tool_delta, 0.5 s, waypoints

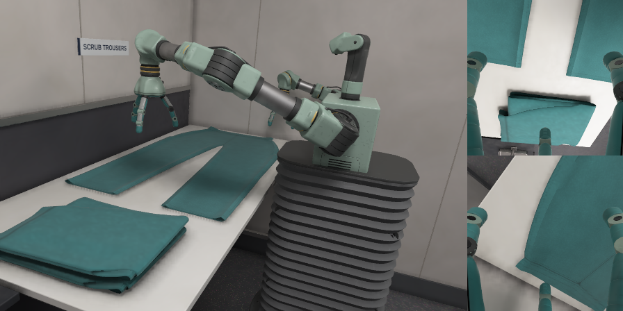R 264 376 1772, -10 99 -13, -99 -8 11, 142, tips 0 -82 147, 71 41 147, -71 41 147. L -248 259 1071, 0 100 0, 93 0 36, 142, tips 0 82 147, 71 -41 147, -71 -41 147. Base. Camera 1299, 3 31 95, 100 -8 0

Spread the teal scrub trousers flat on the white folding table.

R477531496507486524500 L500500500
